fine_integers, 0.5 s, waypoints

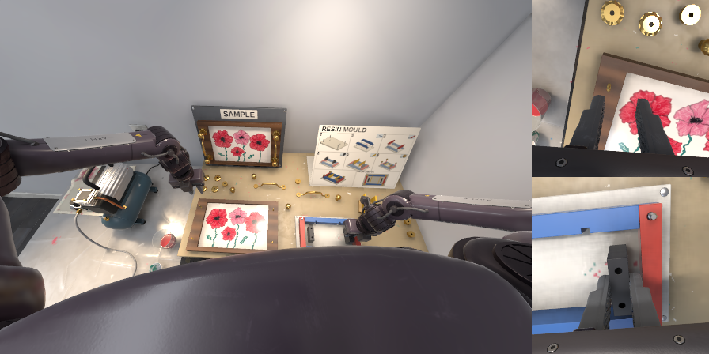R 251 -370 62, 0 1 -100, -18 -98 -1, 17. L 481 229 144, 0 0 -100, 0 -100 0, 30. Base. Camera 123 -10 790, 51 -7 -86, -13 -99 0
25066,-36955,6213,-31217,2774,-35,1685,48145,22944,14421,-31374,-11,69,2985,0,0,0

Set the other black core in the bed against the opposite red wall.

25108,-36957,5561,-31331,2626,66,3220,48163,23024,14394,-31418,-7,15,2986,-35,-52,-1
